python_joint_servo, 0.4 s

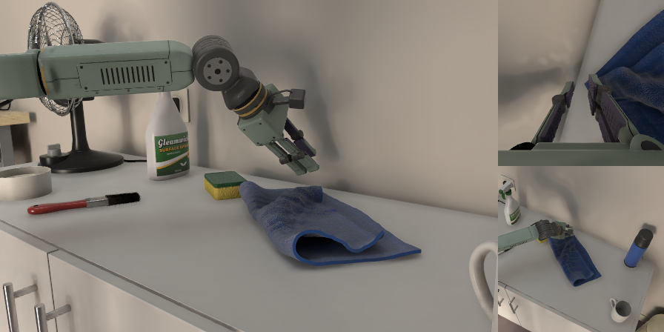R joints 47 95 92 46 106 50 31, 523 -815 77, 25 -68 -69, -65 41 -64, 26. Torso joints 580. Camera -233 -536 236, 95 -22 -21, -23 -97 -2
arm.servo_j([0.819, 1.660, 1.604, 0.802, 1.858, 0.871, 0.548])
arm.gripper.move(0.026)
torso.move(0.580)

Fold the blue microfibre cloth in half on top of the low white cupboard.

arm.servo_j([0.817, 1.698, 1.550, 0.864, 1.779, 1.023, 0.316])
